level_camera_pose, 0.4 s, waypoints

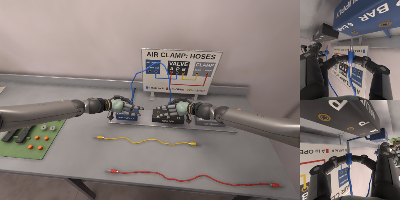R 111 618 572, -61 47 63, -71 1 -70, 9, tips 0 -17 130, 23 83 144, 0 10 131, -23 82 144. L -103 619 578, 71 48 51, -59 2 81, 9, tips 0 16 129, 23 -77 145, 0 -11 132, -23 -81 144. Base. Camera 742, 0 71 70, 100 0 0
R528655393439547563429501430009t500500500i500500500m500500500r500500500 L474655394571548551441502581009t500500500i500500500m500500500r500500500 B500500500

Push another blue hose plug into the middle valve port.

R528656392438547563429500430000t500511493i500505497m500483489r500505497 L474655395573544552441502581000t500487492i500501501m500519488r500499500
